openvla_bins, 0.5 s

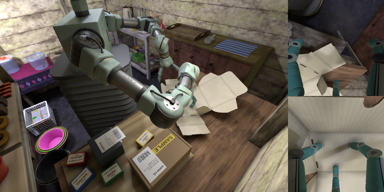R 224 61 791, 7 72 69, 45 -64 62, 85, tips 0 -50 146, 44 25 146, -45 25 146. L 181 -156 979, 30 69 66, -6 -68 73, 142, tips 0 93 140, 80 -46 140, -80 -47 140. Base. Camera 1435, -6 -73 -68

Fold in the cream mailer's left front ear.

128 128 128 128 128 128 151 128 128 128 127 128 128 129 128 128 126 129 128 129 130 126 255 128 128 128 128 128 128 128 128 128 128 128 128
